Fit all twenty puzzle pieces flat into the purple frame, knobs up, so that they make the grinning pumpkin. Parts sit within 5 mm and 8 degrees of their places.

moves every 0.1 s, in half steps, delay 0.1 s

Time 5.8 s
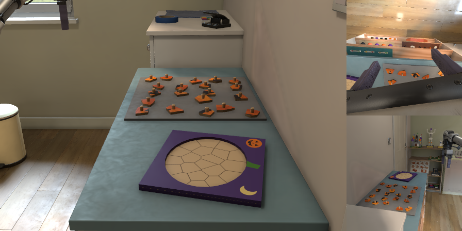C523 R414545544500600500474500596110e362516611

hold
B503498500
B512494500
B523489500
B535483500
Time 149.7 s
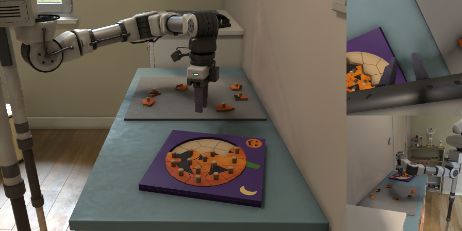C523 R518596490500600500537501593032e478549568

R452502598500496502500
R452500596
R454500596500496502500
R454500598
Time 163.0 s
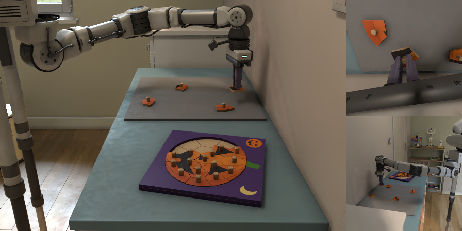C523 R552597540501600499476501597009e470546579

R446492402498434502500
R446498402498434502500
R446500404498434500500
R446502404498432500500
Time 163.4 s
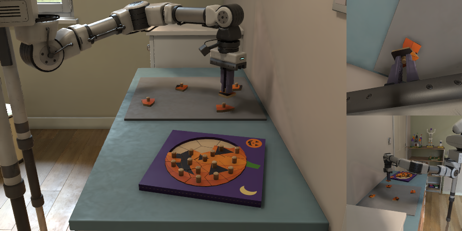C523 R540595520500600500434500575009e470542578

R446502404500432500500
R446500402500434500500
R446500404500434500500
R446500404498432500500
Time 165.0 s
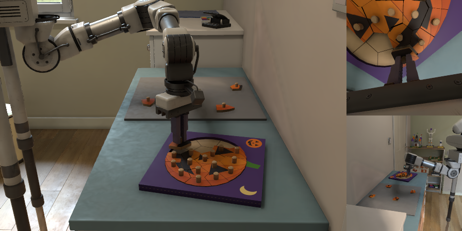C523 R503604454500600500425500434009e484534542

R500502500
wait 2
R500502500
R500506500502498502500
R500510500
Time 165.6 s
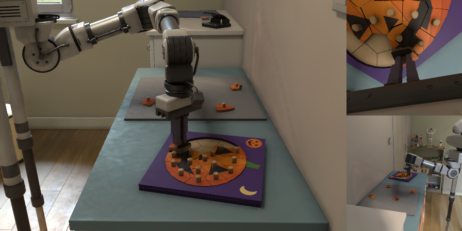C523 R503605454500600500425500434009e484535542

R500512498
R500512498
R500510500
R500508500
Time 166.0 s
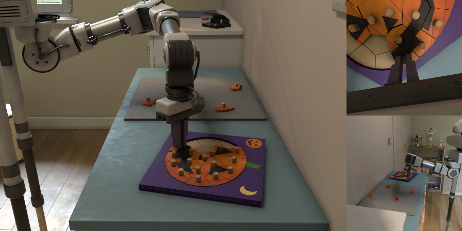C523 R503607454499600501426500433009e484536541

hold
hold
R498500500500500500512
hold
R500500500
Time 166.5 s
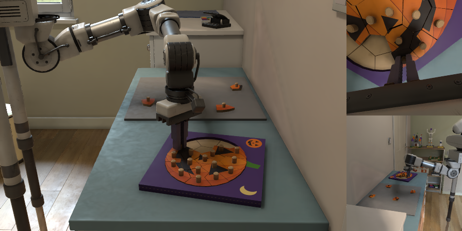C523 R503608454499600501426500433009e484536541

hold
hold
hold
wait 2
R502482502
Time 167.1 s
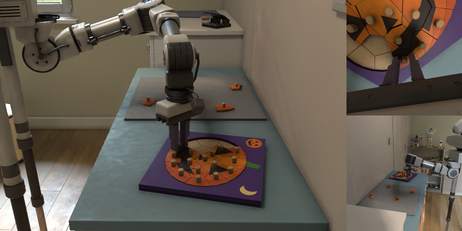C523 R503608454499600501426500433021e484536541

R504464510500502500500
R513454531500510500500
R522456555502520500510
R533464579502532502500
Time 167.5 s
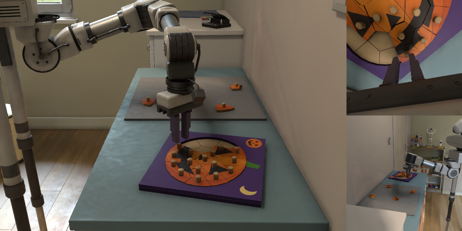C523 R504602456499600501424500436021e483534544

R540474594502540502500
R544488602504544502500
R546494604504546502500
R546498604504546502500
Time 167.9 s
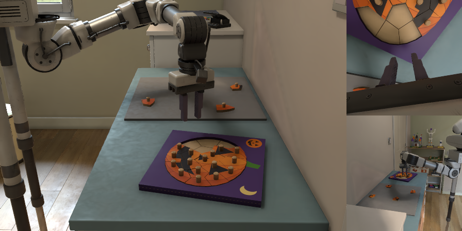C523 R512596475499600502409500458031e479533558

R544500604504546502500
R544502602504546500500
R546500604504546500500
R546500604504546500500
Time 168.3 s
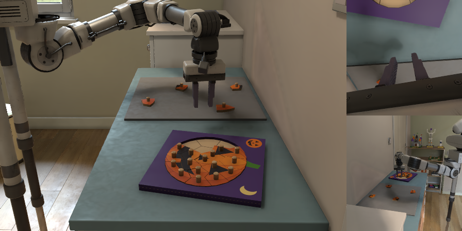C523 R522596497500600505400500491031e473536570

R546500604506546500500
R546500604506546500500
R546500602504544500500
R546500602504544498500
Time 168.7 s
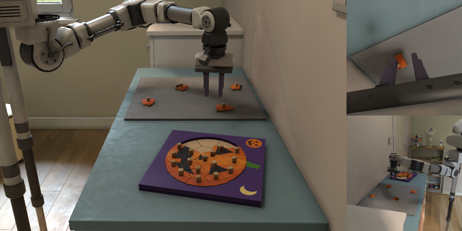C523 R532596520502600508403500525031e468539580

R548500602504546498500
R548500604504548498500
R546500604504546498500
R546498602504546498500
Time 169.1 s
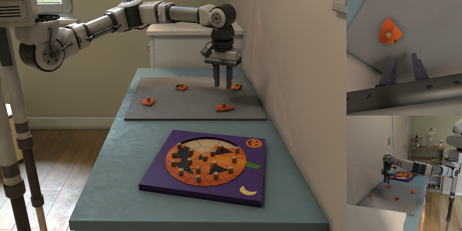C523 R542596542506599508417500555031e463541586

R546500602504546498500
R548504602502546496500
R546510600502544496500
R540516586502532498500
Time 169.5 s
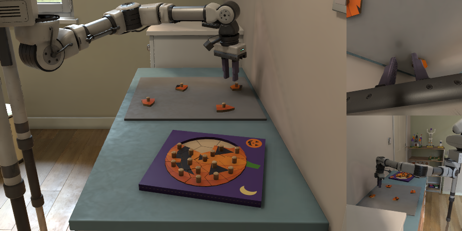C523 R552596564510599507439501579031e461545589

R533522569502518498500
R522524545502508498500
R511522524
R504512508
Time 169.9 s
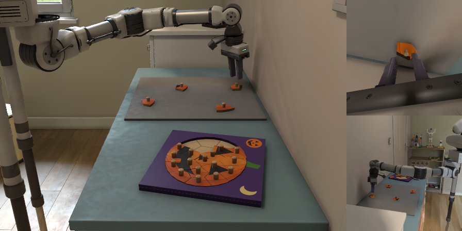C523 R559601579513599506453501588031e463549589

R502504502
R500500500
hold
R500502500
R500514498
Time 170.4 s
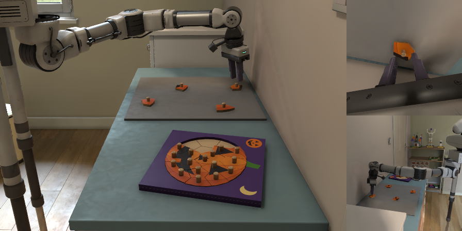C523 R560602580513599506453501588031e463549588

R500528498
R502530498
R502524500500500500468
R500514500
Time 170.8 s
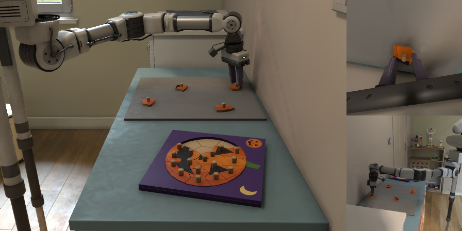C523 R560607580513599506453500588031e463552589

hold
hold
R500500500
hold
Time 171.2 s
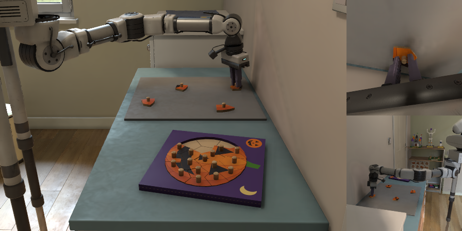C523 R560609580513599506453500588011e463552589

hold
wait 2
R500482498
R498464492500498500500
R491452474500488500500
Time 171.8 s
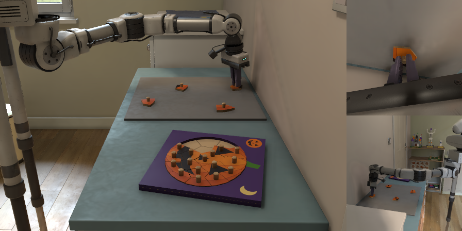C523 R560608580513599506453500588010e463552589

R484452453500474500500
R477458429500456500500
R470468411500444500500
R468480403500440500500
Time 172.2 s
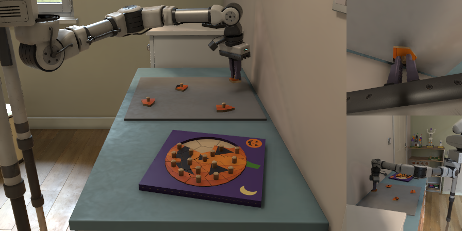C523 R557598570512599509437500578010e463546588

R466492401500438500500
R466498399500436500500
R466500397498436500500
R466500399498438500500
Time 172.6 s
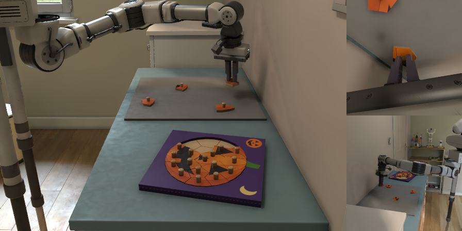C523 R550595549507599514410500543010e466541583

R466500401500438500500
R466500397500438500500
R466500397500436500500
R466500399498436500500
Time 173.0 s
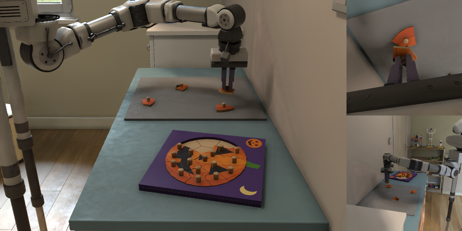C523 R542595528500599515400500498010e471538575

R466502397498438500500
R466502397500438500500
R466500397500436500500
R468500397500436500500
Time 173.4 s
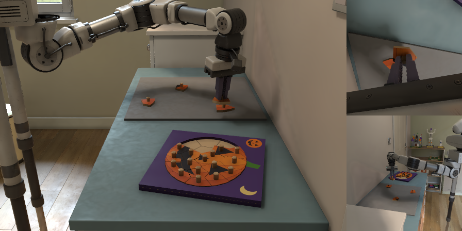C523 R535595506493599514411500454010e477537564

R468500397500438500500
R466500397500438500500
R466500397498436498500
R468506397498436498500
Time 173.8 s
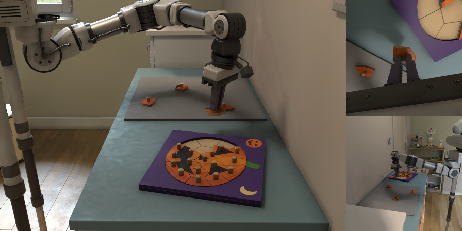C523 R528595484487599510441500419010e482536551

R470514399500438500500
R472522409500446500500
R477528425498454500500
R484532447498466500500
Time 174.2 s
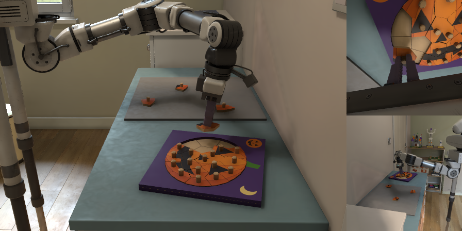C523 R521598463484599504481501402010e485537539

R491532466500480500500
R495524486500490500500
R498516496
hold
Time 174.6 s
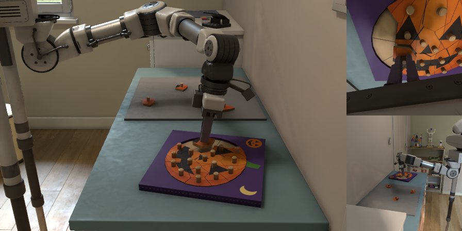C523 R518604455484599501498500400010e486539535

R500502500
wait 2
R500502498
R500504498500502498500
R498508498
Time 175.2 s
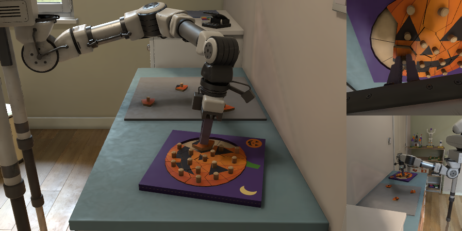C523 R518605455484599500499500400010e486540535

R498508498
R500510498
R500510498
R500508500
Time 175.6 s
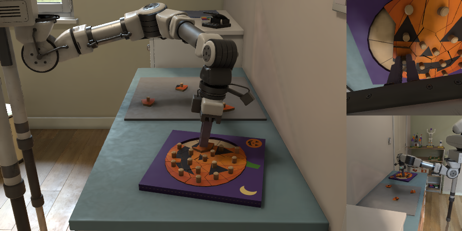C523 R518607454485599500498500400010e486540535

hold
hold
hold
R500500500500500500512
hold
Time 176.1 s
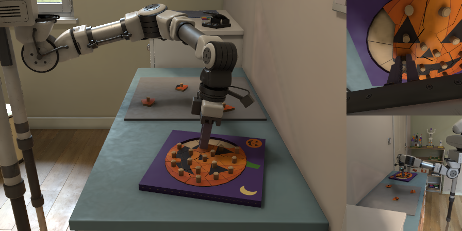C523 R518608454485599500498500400010e486541535

hold
hold
hold
hold
R498484502
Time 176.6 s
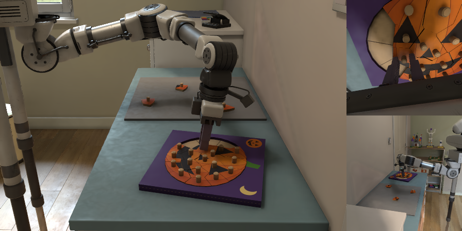C523 R518608454485599500498500400022e486541535

R496466510500502500500
R487456531500512498500
R476456551500522498510
R465464575500536498500
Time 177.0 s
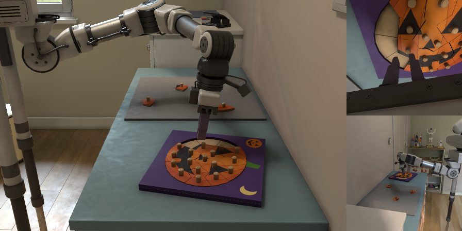C523 R516601458486599501492500400022e485537538

R460474590500548496500e472484591
R458486598498554496500
R456496598498554496500
R456500600498554496500
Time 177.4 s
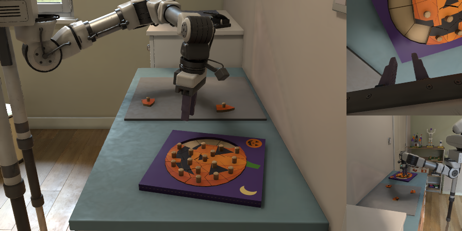C523 R508596478490599504459500409032e479533556

R456500598498554498500
R456500598498554498500
R454502598498552498500
R454502598498552498500
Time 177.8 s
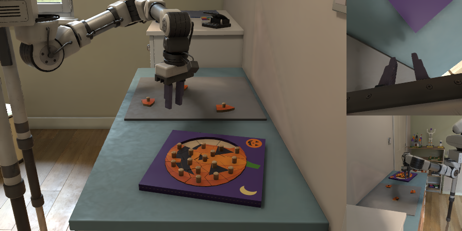C523 R498596498496600505427500432032e468534577

R456500596496554498500
R456500596496554498500
R456502596496552500500e407542580
R456506596496554500500
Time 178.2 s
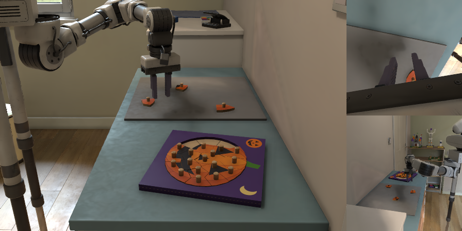C523 R489596519499600503406500465032e451539596

R458510594494552500500
R461516582496536500500
R469522567498520502500
R480524543500510502500
